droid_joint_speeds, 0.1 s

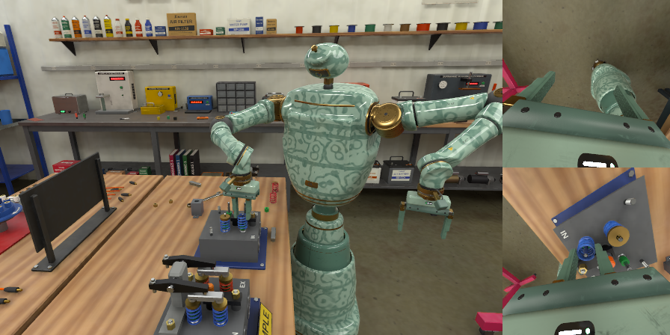R joints 88 15 -91 77 -128 102 10, 525 -52 157, 0 1 -100, 34 -94 -1, 32. L joints 41 112 -70 139 94 -64 70, 223 431 136, 0 0 -100, 30 -95 1, 110. Torso joints 354. Base. Camera 1199 555 661, -72 -60 -35, -64 77 -1

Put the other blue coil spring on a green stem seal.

[-0.04, -0.02, -0.02, -0.03, -0.01, -0.05, 0.01, 1.00, 0.00, 0.00, 0.00, -0.01, 0.00, 0.00, -0.01, 0.00, 0.000, 0.000, 0.000, 0.00]
